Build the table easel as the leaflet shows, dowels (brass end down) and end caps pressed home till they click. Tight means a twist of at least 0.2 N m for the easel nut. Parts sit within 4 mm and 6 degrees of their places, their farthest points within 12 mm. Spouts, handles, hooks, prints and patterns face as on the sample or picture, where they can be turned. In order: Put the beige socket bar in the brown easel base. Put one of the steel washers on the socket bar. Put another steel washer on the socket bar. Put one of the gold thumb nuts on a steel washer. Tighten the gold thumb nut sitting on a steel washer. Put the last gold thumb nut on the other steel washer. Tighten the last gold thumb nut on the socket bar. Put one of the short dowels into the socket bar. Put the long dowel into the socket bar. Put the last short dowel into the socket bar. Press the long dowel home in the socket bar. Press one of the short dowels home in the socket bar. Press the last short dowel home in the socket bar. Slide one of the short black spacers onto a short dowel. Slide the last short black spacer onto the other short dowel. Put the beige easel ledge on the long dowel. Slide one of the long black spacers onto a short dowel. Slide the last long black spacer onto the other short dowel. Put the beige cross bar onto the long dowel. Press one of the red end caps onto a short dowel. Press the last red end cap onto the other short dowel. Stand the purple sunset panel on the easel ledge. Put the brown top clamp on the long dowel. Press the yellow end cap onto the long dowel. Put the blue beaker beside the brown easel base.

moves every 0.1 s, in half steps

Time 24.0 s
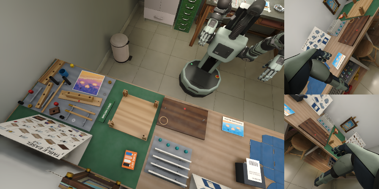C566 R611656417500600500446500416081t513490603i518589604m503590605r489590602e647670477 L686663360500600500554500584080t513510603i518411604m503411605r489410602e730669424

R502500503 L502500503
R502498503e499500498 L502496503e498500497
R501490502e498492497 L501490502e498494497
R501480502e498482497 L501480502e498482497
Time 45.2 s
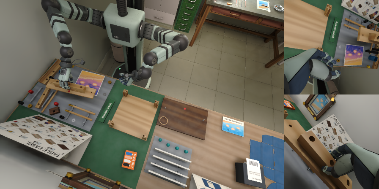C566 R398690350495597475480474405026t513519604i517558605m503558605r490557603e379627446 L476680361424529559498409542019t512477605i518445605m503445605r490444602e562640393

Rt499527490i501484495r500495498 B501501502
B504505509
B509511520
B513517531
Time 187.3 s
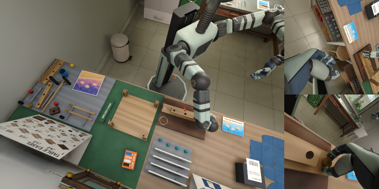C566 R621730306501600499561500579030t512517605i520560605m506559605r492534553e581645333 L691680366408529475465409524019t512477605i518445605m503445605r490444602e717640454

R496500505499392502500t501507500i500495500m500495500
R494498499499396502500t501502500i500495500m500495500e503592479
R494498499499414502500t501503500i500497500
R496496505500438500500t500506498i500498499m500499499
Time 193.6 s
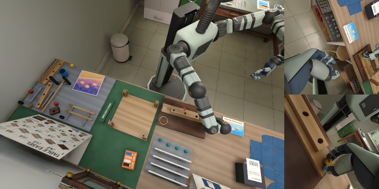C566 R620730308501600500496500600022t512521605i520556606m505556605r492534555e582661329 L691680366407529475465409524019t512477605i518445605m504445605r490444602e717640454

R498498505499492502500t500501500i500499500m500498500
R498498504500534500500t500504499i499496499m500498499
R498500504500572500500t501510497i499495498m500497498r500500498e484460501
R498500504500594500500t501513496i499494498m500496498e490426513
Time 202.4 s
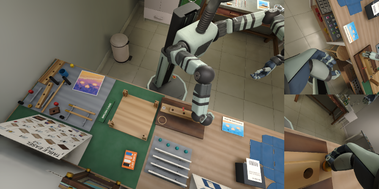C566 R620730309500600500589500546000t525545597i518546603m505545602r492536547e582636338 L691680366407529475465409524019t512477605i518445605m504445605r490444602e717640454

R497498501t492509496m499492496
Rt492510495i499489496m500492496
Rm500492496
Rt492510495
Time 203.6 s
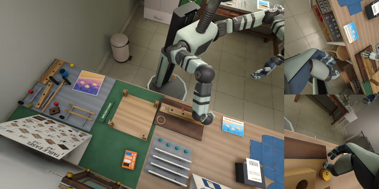C566 R621730310500600500589500547022t516528602i520563606m505562605r492534555e583636338 L691680367407529475466409524019t512477605i518445605m503445605r490444602e717640454

Rt492476502
Rt492476501
Rt493476501
Rt493477500
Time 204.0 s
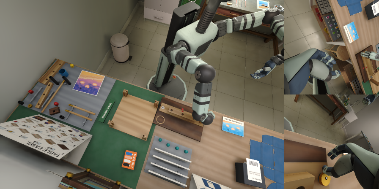C566 R621729310500600499588500547030t512520603i520562605m505563605r492534555e583636338 L691680367407529475465409524019t512477605i518445605m503445605r490444602e717640454

Rt494478500
hold
hold
Rt497482499
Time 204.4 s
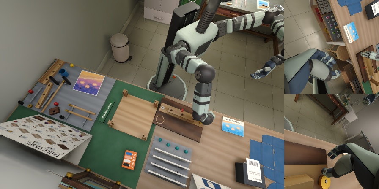C566 R621729310500600499588500547035t509515605i520562605m505563605r492534555e583636338 L691680366407529475465409524019t512477605i518445605m503445605r490444602e717640454

Rt499483499
hold
Rt501484499
Rt501485499
Rt502485499
Rt502486500
Rt503486500
hold
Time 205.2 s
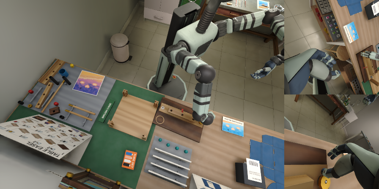C566 R621730310500600499588500547037t512513605i520562605m505563605r492534555e583636338 L691680366407529475465409524019t512477605i518445605m504445605r490444602e717640454

hold
Rt499496499
Rt498501500
Rt498505500
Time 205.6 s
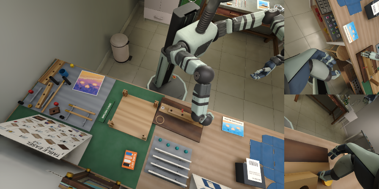C566 R619730309500600500589500546047t515503604i520562605m505563605r492534555e582636338 L691680366407529475465409524019t512477605i518445605m503445605r490444602e717640454

Rt497508500
Rt497510500
Rt497510500
Rt497509500
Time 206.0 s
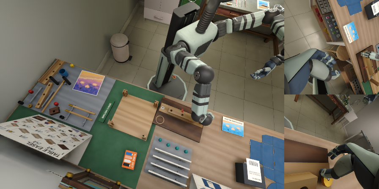C566 R620730309500600500589500546040t514510605i520562605m505563605r492534555e582636338 L691680366407529475465409524019t512477605i518445605m503445605r490444602e717640454

Rt497507500
Rt498504500i500499500m500499500
R499498502t499501499i499500500m500500501
R499496502
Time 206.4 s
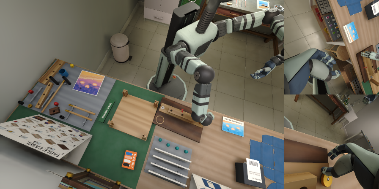C566 R620730309500600499589500546033t513517604i520562605m505562605r492534555e582636338 L691680366407529475465409524019t512477605i518445605m503445605r490444602e717640454

R500490504i500501500
R502482505t499500500
R497478501m500500499
R492476494500496500500t500500501
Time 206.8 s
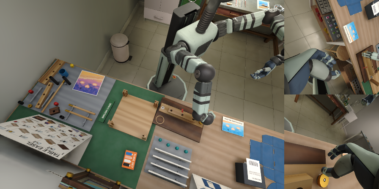C566 R620727309500600499588500547033t512517604i520563605m505562605r492534555e582634339 L691680366407529475465409524019t512477605i518445605m504445605r490444602e717640454

R485482484500492500500
R480488476502486501500
R477494474502484501500
R475496473500486500500
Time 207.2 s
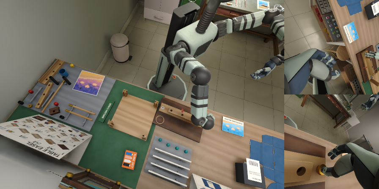C566 R616724304500600500584500555034t512517605i520563605m505563605r492534555e578637336 L691680366407529475465409524019t512477605i518445605m503445605r490444602e717640454

R481496480500488500500
R486498487500492500500
R494498495
hold
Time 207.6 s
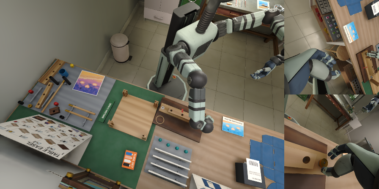C566 R613724301500600500581500559034t512517605i520563605m505563605r492534555e575640334 L691680366407529475465409524019t512477605i518445605m503445605r490444602e717640454

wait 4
R500500504
hold
hold
R499498502
hold
hold
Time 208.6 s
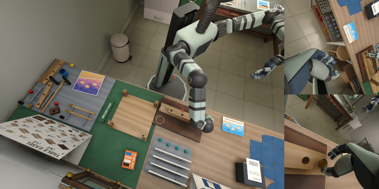C566 R614724301500600500581500559034t512517605i520563605m505563605r492534555e575640334 L691680366407529475465409524019t512477605i518445605m504445605r490444602e717640454

R499502502
R499506502
R499512502
R497516501498498499500
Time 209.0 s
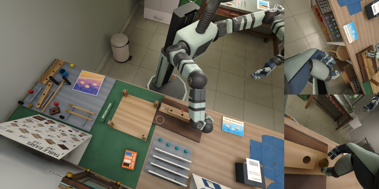C566 R614726301500600500581500559034t512517605i520563605m505563605r492534555e575641333 L691680366407529475465409524019t512477605i518445605m503445605r490444602e717640454

R497518501
R499516502
R499510502
R499506502
